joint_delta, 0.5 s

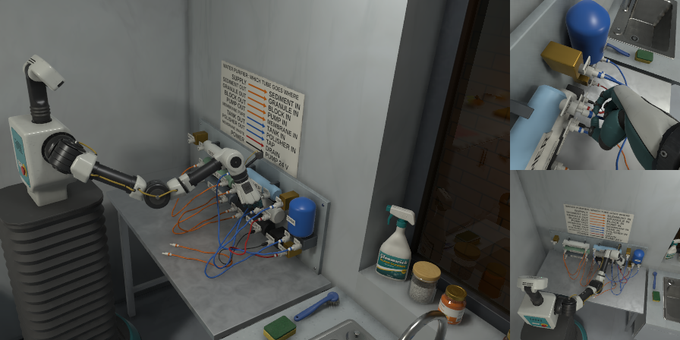R joints 53 27 63 6 -96 91, 607 -502 1052, 44 33 -84, -9 -91 -41, 0, tips 16 37 107, 21 54 109, 7 45 62, -10 43 56, -22 42 51. Torso joints 397. Base. Camera -432 -1691 1970, 59 68 -44, 77 -64 5

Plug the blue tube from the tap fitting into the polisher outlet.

R522496489492496493500t502511494i500488493m500500500r500500500l501499501 B500500500
